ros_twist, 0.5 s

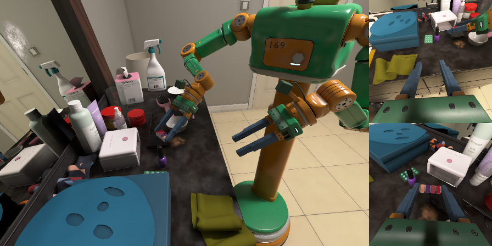R 470 -230 65, 82 -13 -56, -17 -99 -1, 55. L 419 15 112, 53 -63 -57, -76 -65 1, 44. Camera 775 170 436, -59 -58 -56, -67 74 -6

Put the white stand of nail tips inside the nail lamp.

right_twist: {linear: {x: 0.073, y: -0.059, z: -0.035}, angular: {x: 0.01, y: 0.05, z: -0.88}}
right_gripper: {position: 0.045}
left_twist: {linear: {x: 0.001, y: 0.002, z: 0.000}, angular: {x: 0.00, y: 0.00, z: 0.00}}
left_gripper: {position: 0.044}
